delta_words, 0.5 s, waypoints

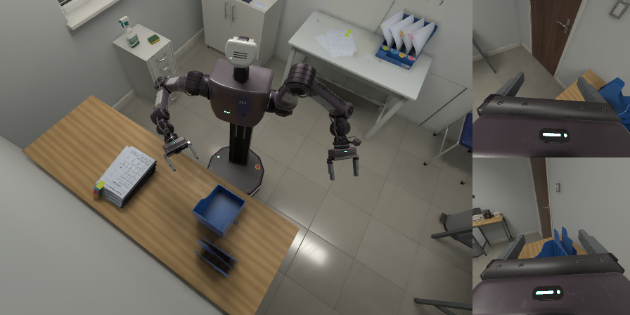R -205 1031 489, 54 7 -84, -84 -1 -54, 110. L 509 964 405, 14 50 -86, -97 -10 -21, 110. Base. Camera 2256, 3 89 45, 100 -3 0

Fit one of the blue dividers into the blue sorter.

R right 1 tipaway 0 L right 1 tipaway 0 B569631600
